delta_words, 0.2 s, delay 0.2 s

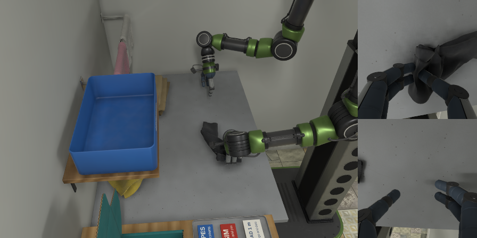R 114 909 1182, 0 100 0, -21 0 98, 60, tips 0 -39 145, 12 38 147, -12 37 146. L 171 959 792, -1 98 21, -3 -21 98, 4, tips 0 10 143, 12 -11 145, -12 -11 146. Base. Camera 1001, -2 68 73, 100 3 0

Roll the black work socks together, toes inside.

R right 0 open 1t500500500i500500499m500500500 L left 4 up 23 away 19 tipnear 15 ccw 2 tipright 1 close 4t500492497i500507498m500507498 B500500500
